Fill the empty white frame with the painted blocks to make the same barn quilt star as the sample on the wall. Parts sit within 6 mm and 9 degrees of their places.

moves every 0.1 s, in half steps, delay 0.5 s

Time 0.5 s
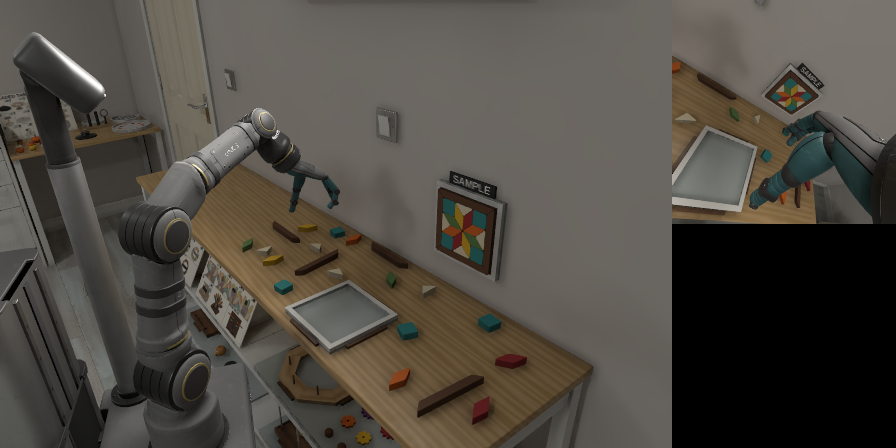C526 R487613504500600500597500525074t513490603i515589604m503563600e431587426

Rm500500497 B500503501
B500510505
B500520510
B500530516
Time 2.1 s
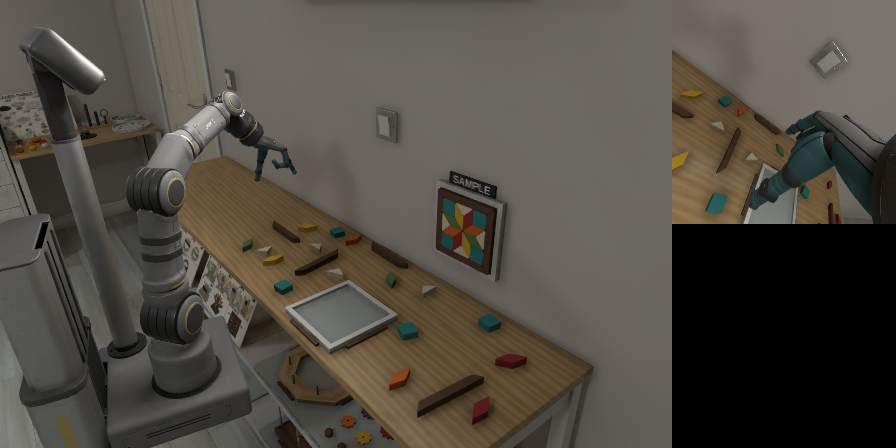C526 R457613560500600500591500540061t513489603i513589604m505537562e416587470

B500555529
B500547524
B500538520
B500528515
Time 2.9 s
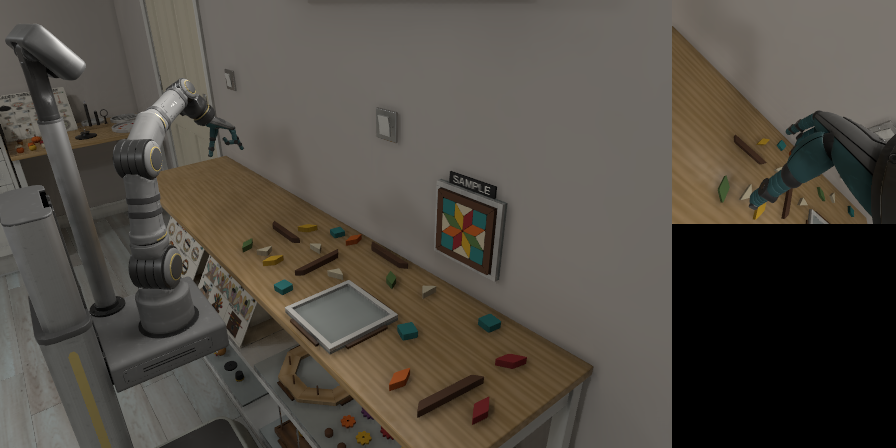C526 R413613614500600500583500556061t513489603i513589604m505537562e389587519

hold
hold
R504512496500504500500t500505501i500495501
R508526492498508498500t500511501i500490501
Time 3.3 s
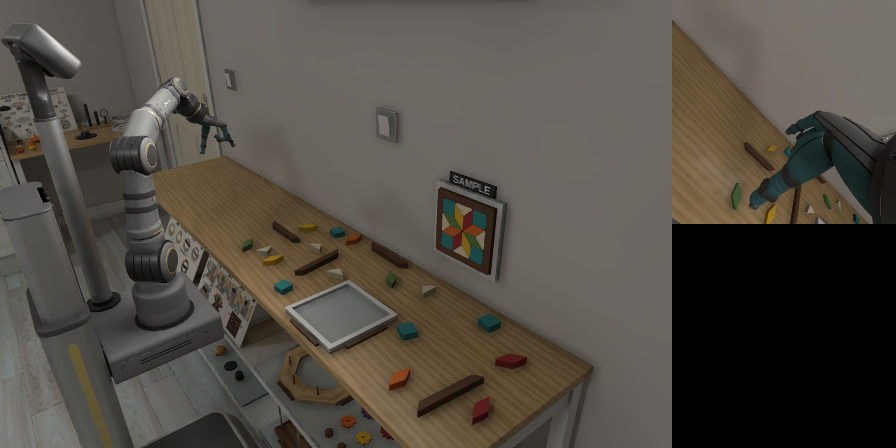C526 R407613620500600500581500558061t513489603i513589604m505537562e384587526

R514552486496514496500t500512501i500488501
R518574482494518496500t500513500i500487500
R523596477492524494500i500497500
R527610475492528494500t500511500i500489500m500500499
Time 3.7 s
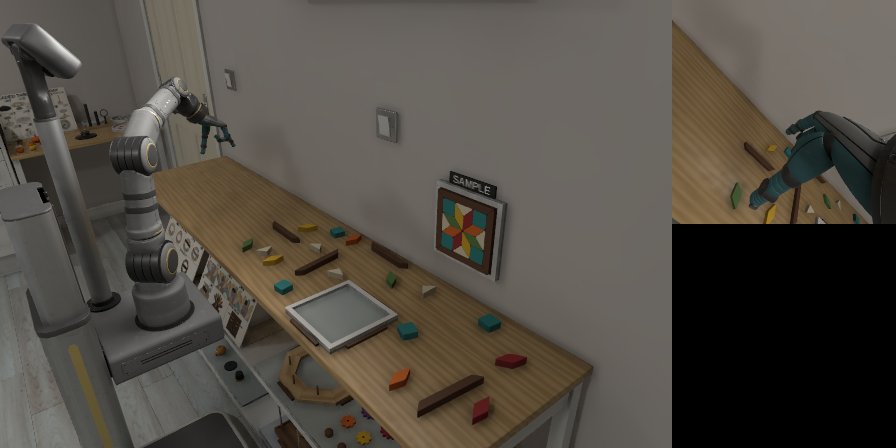C526 R407613619500600500581500558061t513489603i513589604m505537562e384587526

R529620473490532494500t500503500i500497500m501500500
R529624473490532494500t500509500i500491500m500500499
R529624471490532494500t501522496i501480496m500500498
R529624471490532494500t500499500i499500500m500500501
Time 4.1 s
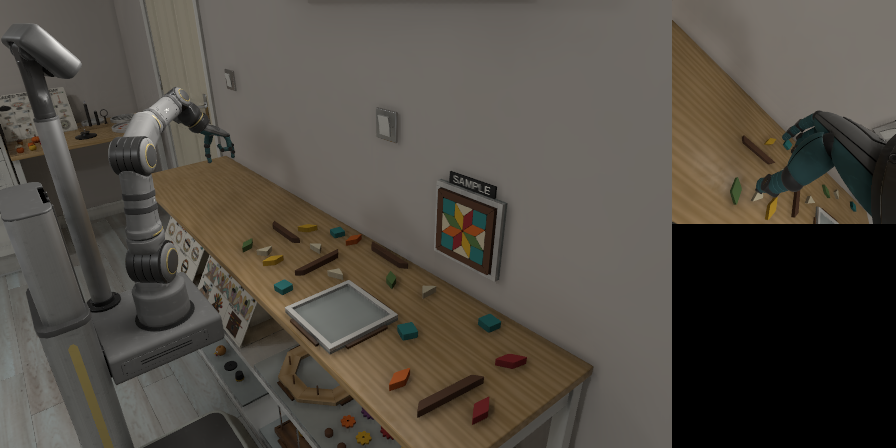C526 R409622617502600498586499552039t513504605i513574605m505537562e384587525

R529624471488532496500m500500501
R529622473488532496500
R527616473488530498500i500505500
R525606475490526498500t500498500
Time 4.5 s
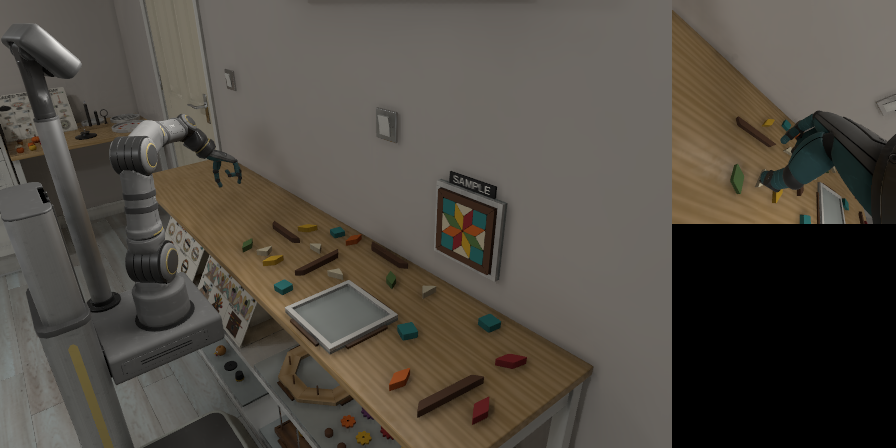C526 R414642613505600492593498536027t513512604i513567605m505537562e384587526

R520590480492520498500
R516574486496514498500
R508552492
R504534496500504500500
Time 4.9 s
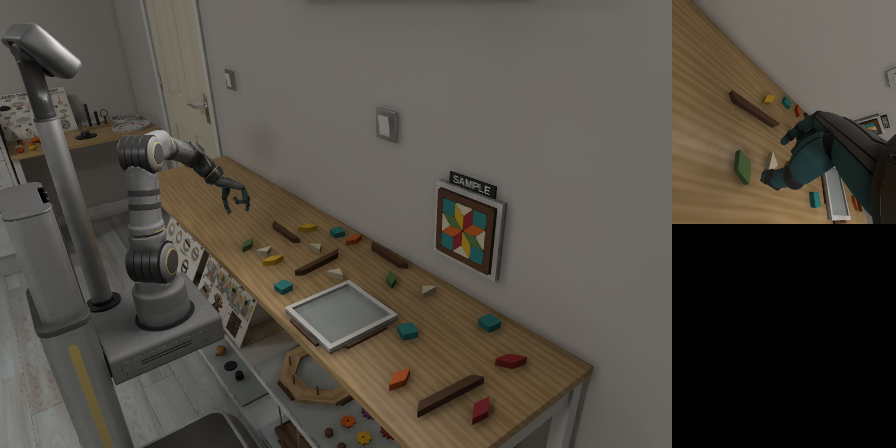C526 R419663608506599484598497518029t513511605i512568605m505537562e385589533

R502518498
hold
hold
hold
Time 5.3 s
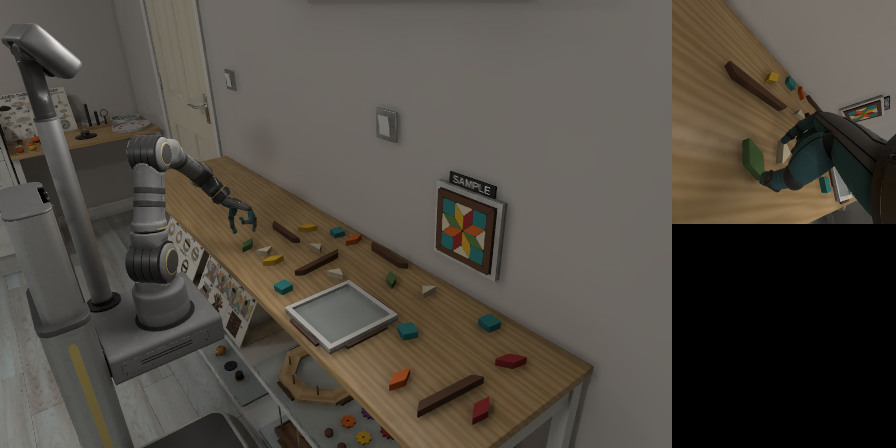C526 R422678605505598480600496506031t513510604i513569605m505537562e386592542

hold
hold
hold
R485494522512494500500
